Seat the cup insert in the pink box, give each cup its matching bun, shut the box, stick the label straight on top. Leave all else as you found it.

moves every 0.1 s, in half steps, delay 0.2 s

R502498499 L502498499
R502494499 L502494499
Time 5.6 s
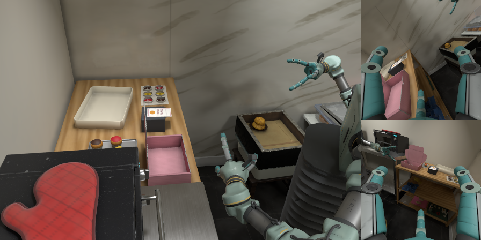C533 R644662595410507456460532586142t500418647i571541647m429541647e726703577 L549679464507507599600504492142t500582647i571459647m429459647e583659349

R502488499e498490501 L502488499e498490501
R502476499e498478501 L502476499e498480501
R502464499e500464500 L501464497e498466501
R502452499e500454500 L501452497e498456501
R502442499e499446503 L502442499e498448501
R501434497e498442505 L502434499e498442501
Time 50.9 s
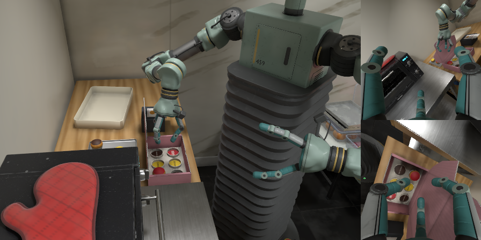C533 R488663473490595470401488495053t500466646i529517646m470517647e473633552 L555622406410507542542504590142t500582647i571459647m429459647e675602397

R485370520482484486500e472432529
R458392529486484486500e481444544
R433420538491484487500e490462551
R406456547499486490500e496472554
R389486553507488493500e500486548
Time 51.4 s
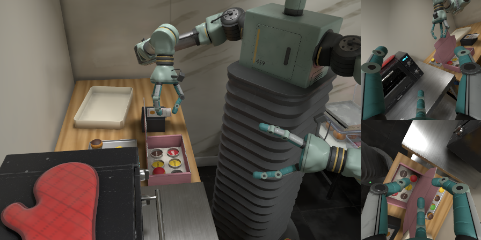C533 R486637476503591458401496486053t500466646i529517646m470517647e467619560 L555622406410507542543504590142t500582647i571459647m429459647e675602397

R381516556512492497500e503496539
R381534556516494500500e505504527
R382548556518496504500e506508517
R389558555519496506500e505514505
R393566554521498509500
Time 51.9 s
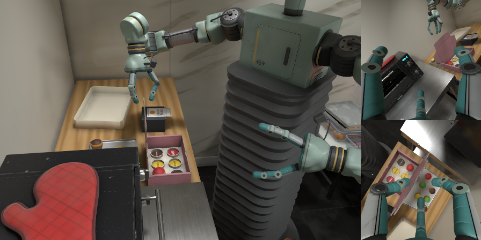C533 R463637486509593464402502479053t500466646i529517646m470517647e468617568 L555622406410507542542504590142t500582647i571459647m429459647e675602397

R397574554523498511500
R403580553525500513500
R407586551524500515500e511536477
R413592550526502517500e515546472
R417596551526504519500e518552466
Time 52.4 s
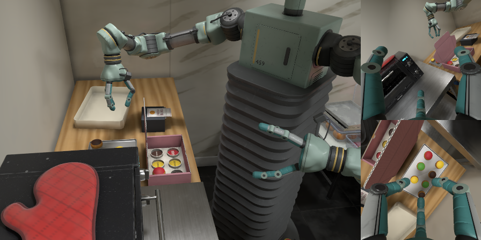C533 R440652498504598479403499477053t500466646i529517646m470517647e469621567 L555622406410507542542504590142t500582647i571459647m429459647e675602397

R425600552528504519500e520554466
R432604550528504521500
R438612547528504521500
R444616544525506523500
R453618537524506521500
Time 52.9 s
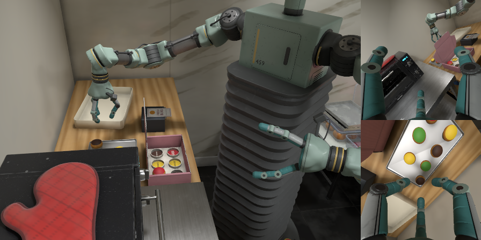C533 R423673509492600498403492478053t500466646i529517646m470517647e473632562 L555622406410507542542504590142t500582647i571459647m429459647e675602397

R462614532520504518500
R473600523514502514500
R484576512509502511500
R493546505
hold
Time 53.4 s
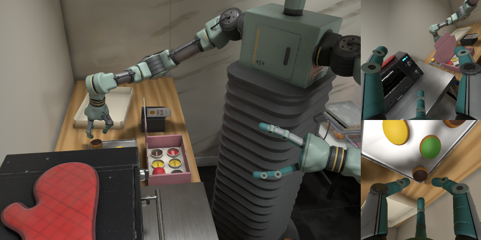C533 R414697516481597514404484479053t500466646i529517646m470517647e477640556 L555622406410507542542504590142t500582647i571459647m429459647e675602397

R502504502
hold
hold
hold
hold
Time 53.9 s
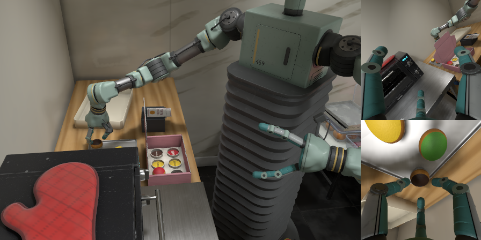C533 R413701516479597515404482479053t500466646i529517646m470517647e478641556 L555622406410507542542504590142t500582647i571459647m429459647e675602397

hold
R504496500
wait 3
R502498502t500496500i504502500m496502500
R502502500t500495500
R502506500i504502500
R502510500
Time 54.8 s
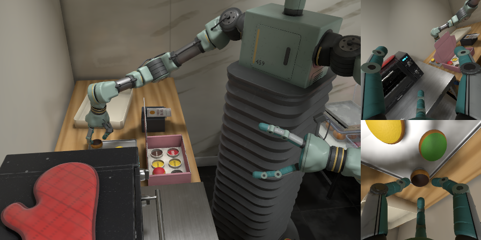C533 R414701516478597515404482480056t500464647i531518646m469518647e478641556 L555622406410507542542504590142t500582647i571459647m429459647e675602397

R502512500
R504512500
R504512500
R504512500
R502514502
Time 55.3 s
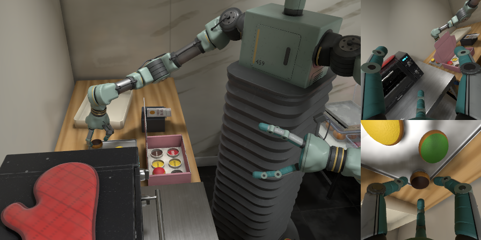C533 R414704516479597515404482480062t500461647i534520646m466519647e478641555 L555622406410507542542504590142t500582647i571459647m429459647e675602397

R502512502
R502512502
R502512500
R502512502
R502512502
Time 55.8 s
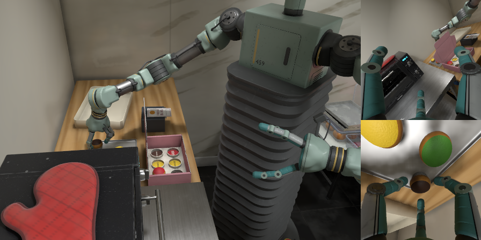C533 R414707516479597515404482480062t500461647i534520646m466519647e479642554 L555622406410507542542504590142t500582647i571459647m429459647e675602397

R502512502
hold
hold
hold
hold
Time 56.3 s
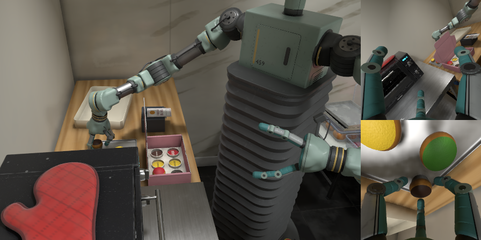C533 R414710516479597515404482480062t500461647i534520646m466519647e479643553 L555622406410507542542504590142t500582647i571459647m429459647e675602397

Rt500505500i496497500m504497500
hold
Rt500505500m505498500
Rt500505500i496498500m505498500
Rt500505500i496498500m505498500
Rt500505500i496498500m504497500
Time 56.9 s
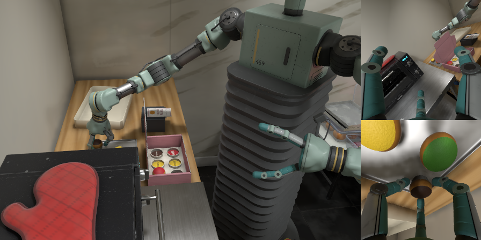C533 R414710516478597515404482480051t500467646i530517646m471517647e479643553 L555622406410507542542504590142t500582647i571459647m429459647e675602397

Rt500499500i496498500m500499500
Rt500503499i496498499m504497498
Rm505497498
hold
Rm504498499
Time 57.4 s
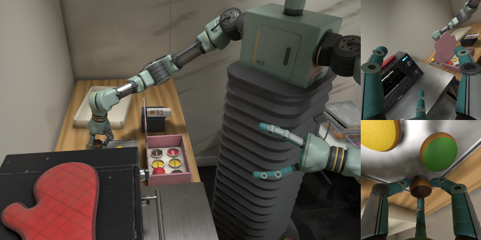C533 R414710516478597515404482480046t500469647i527516647m473515646e479643553 L555622406410507542542504590142t500582647i571459647m429459647e675602397

Ri497498499
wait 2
R502488502
R502464502
R506434503
R513406506498500496500
R529390511495500491500
R550384520493504487500
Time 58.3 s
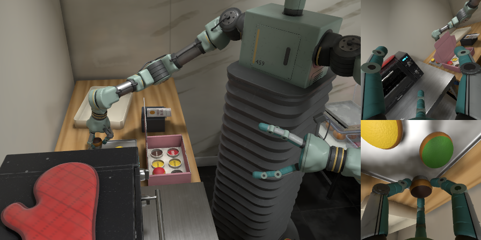C533 R414704516478597515404482480046t500469647i527515647m474515646e478641556 L555622406410507542542504590142t500582647i571459647m429459647e675602397

R569388530492508483500
R584396538492510481500
R591402545492510479500
R599412550492510479500
R604418555492510479500
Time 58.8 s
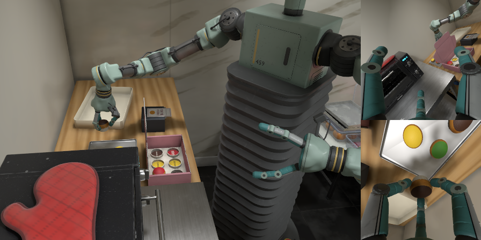C533 R426682520488599510402490484046t500469646i527515647m474515646e476634571 L555622406410507542543504590142t500582647i571459647m429459647e675602397

R606424559494510481500
R609430563494510483500
R611434566
R613440564497504490500e523412593
R618446558499500494500e527412582
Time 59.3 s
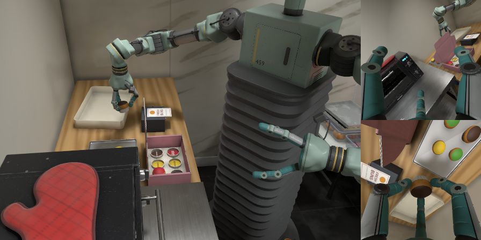C533 R447666531500600505400500491045t500469646i527515646m474515646e477616594 L555622406410507542543504590142t500582647i571459647m429459647e675602397

R616458544500496498500
R607478519503492504500
R592502489505488509500
R574528452507484513500
R554550422506480517500
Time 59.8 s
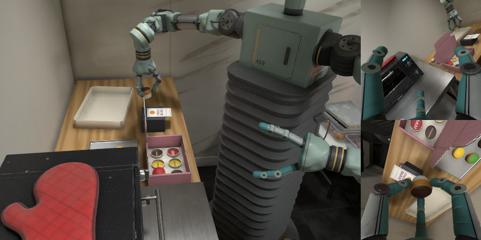C533 R470657540500600506401501489045t500469646i527515646m474515646e480603606 L555622406410507542542504590142t500582647i571459647m429459647e675602397

R536564400506478519500
R523576392506478521500e469596367
R515584393506478519500e479580373
R511592405506480519500e489568388
R508598418504482515500e507574408
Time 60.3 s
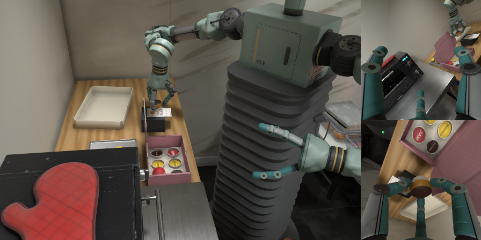C533 R479669523487599510404490474045t500469646i527515646m474515646e474623583 L555622406410507542542504590142t500582647i571459647m429459647e675602397

R505598438503486512500e524580434
R503586460501490506500
R502564480500494504500
R501536494
hold
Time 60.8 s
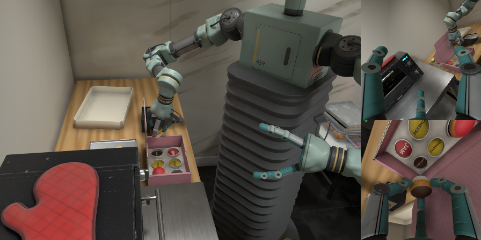C533 R479689508477597511408483464045t500469646i527515646m474515646e478638570 L555622406410507542542504590142t500582647i571459647m429459647e675602397

hold
Rt500503499i497497498
hold
R500500502
R502514502
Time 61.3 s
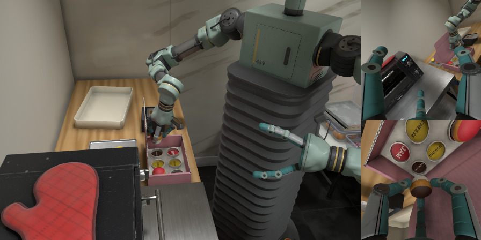C533 R479692508477597510409482463045t500470646i527515646m474515646e479639570 L555622406410507542542504590142t500582647i571459647m429459647e675602397

R502534502i498499500
R502552502
R502562502
R502562500
R502558500e532538500
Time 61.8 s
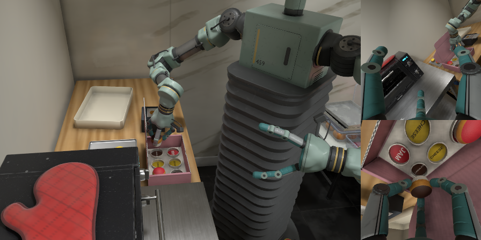C533 R479698508477597511409482463045t500470646i527514646m474515646e482644571 L555622406410507542542504590142t500582647i571459647m429459647e675602397

R500548502
R502536502
R500522502
hold
hold
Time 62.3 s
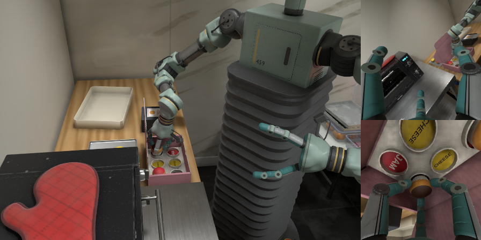C533 R479709507477597511409482463045t500470646i527514646m474515646e487649571 L555622406410507542542504590142t500582647i571459647m429459647e675602397

hold
hold
Rt500501500i498500500m502499500
Rt500501500i499500500m501500500
Rt500499500i501500500m499501500
Rt500497500i503501500m498501500
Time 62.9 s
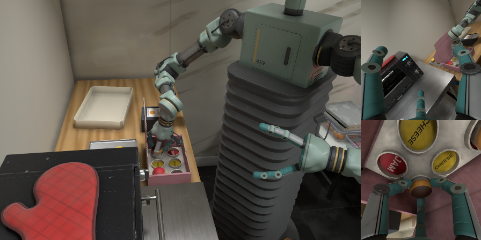C533 R479710507477597510409482463045t500470646i527515646m474515647e487650571 L555622406410507542542504590142t500582647i571459647m429459647e675602397

Rt500496500i504502500m497502500
hold
Rt500498500m497501500
Rm498501500
R500490502t500499500i500501500
